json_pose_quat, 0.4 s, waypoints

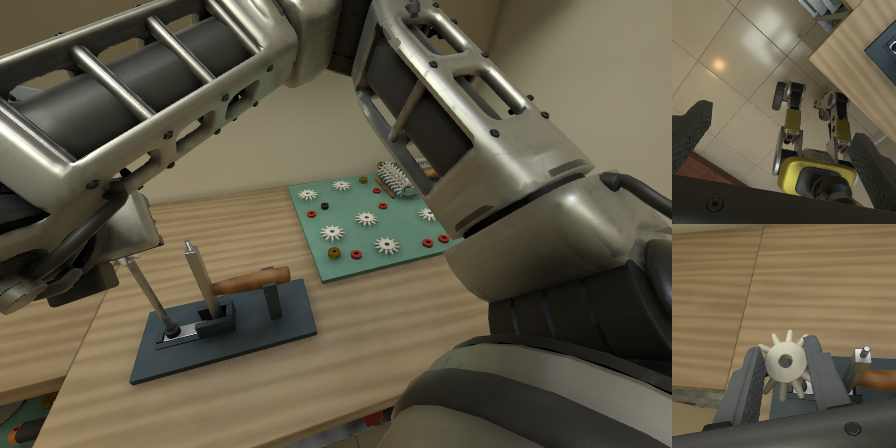R 427 -49 1081, 76 -19 -62, -24 -97 0, 32. L 366 233 1301, 0 0 -100, 0 -100 0, 110. Base. Head -46 37. Camera 101 -62 1271, 56 -57 -60, -72 -70 0
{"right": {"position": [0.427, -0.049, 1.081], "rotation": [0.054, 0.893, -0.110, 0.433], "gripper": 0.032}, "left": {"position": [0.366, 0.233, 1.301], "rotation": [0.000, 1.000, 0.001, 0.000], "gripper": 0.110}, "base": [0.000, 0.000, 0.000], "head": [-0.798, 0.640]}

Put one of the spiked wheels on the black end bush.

{"right": {"position": [0.448, -0.054, 1.074], "rotation": [0.053, 0.893, -0.109, 0.433], "gripper": 0.026}, "left": {"position": [0.365, 0.233, 1.301]}}
